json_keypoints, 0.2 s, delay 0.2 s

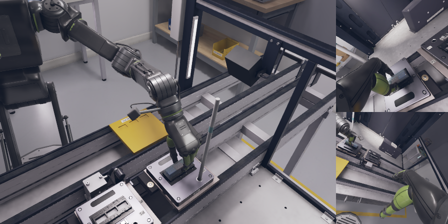R 355 65 435, 0 0 -100, 100 0 0, 96, tips 15 -12 123, 21 106 124, 4 106 125, -13 107 122, -28 104 102. L 668 446 166, 5 2 -100, -96 -27 -5, 10, tips 15 -29 124, 15 -64 126, 7 -45 65, -10 -43 58, -22 -41 52. Base. Camera 1071 199 763, -68 33 -66, 39 92 6
{"right": {"points": [355.8, 64.7, 555.4, 297.5, 64.6, 435.5, 413.5, 64.5, 435.3], "thumb": [15.0, -12.0, 123.1], "index": [21.1, 105.6, 124.2], "middle": [4.0, 106.3, 125.3], "ring": [-12.5, 106.7, 121.6], "little": [-28.1, 104.3, 102.2]}, "left": {"points": [662.0, 444.0, 285.6, 653.3, 442.2, 165.0, 681.9, 450.1, 166.5], "thumb": [15.0, -29.4, 124.2], "index": [15.4, -63.7, 125.5], "middle": [6.9, -44.6, 64.9], "ring": [-9.7, -42.5, 57.5], "little": [-21.7, -40.9, 52.2]}, "base": [0.0, 0.0, 0.000]}

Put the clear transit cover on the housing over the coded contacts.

{"right": {"points": [355.6, 64.8, 555.4, 297.3, 64.7, 435.6, 413.3, 64.6, 435.3]}, "left": {"points": [660.5, 443.8, 302.5, 648.0, 440.9, 181.7, 684.3, 451.0, 183.6], "thumb": [14.9, -24.7, 124.2], "index": [15.5, -70.3, 125.6], "middle": [6.9, -44.6, 67.0], "ring": [-9.7, -42.5, 60.5], "little": [-21.7, -40.9, 54.2]}}
